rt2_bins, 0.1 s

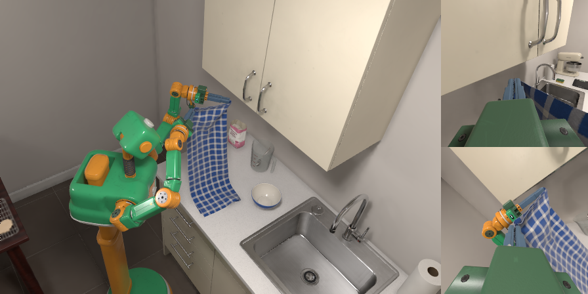R 255 248 523, 10 99 -8, 69 -13 -72, 3. L 389 371 517, 100 -1 -8, -1 -100 0, 2. Camera 493 -1044 1597, -6 72 -69, 99 14 7

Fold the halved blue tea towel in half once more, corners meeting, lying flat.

0 134 115 139 129 127 117 255 135 115 138 128 122 128 255
